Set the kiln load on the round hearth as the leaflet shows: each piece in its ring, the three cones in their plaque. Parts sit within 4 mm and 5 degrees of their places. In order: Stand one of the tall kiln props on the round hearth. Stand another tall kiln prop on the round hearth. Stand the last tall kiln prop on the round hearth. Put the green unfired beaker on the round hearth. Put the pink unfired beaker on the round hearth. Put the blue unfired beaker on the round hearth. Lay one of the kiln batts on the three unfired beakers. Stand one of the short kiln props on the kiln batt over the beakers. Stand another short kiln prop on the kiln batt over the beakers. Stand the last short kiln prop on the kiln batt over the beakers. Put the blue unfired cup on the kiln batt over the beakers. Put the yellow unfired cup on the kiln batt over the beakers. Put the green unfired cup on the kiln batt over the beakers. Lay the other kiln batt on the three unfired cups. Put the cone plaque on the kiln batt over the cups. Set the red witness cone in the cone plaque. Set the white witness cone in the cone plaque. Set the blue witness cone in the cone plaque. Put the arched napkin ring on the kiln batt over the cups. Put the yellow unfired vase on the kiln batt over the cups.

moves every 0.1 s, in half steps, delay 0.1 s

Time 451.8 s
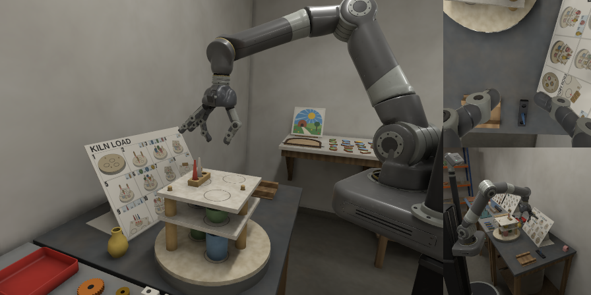C514 R499545460496600501407496535044t500466676i530625657m500533678r470622659e597452449

R517548611501502498500e498536558
R517552609501502498500
R516558604
R516566598501500498500
R515572594
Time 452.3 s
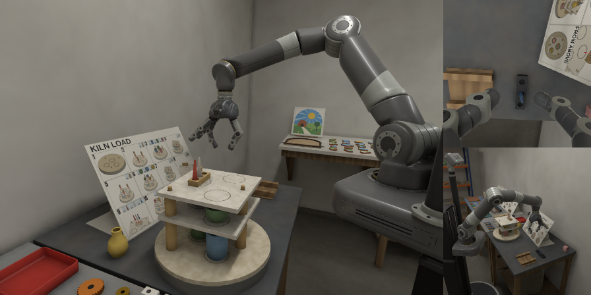C514 R504559490498600500407498537044t500466676i530625657m500533678r470624657e596462464

R511576580501502498500
R509574563
R506568539e495540534
R504558522
R503544511
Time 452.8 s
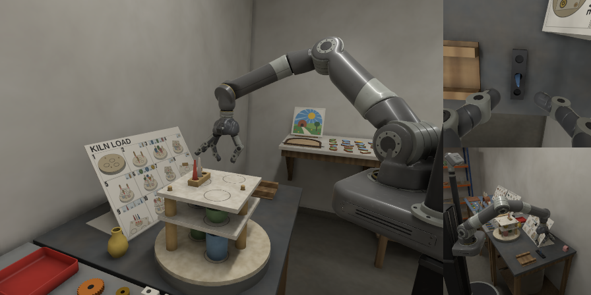C514 R507579510500600499407500537044t500466676i530625657m500533678r470624657e593476476

R499530504
R498514499
R500502500
hold
hold
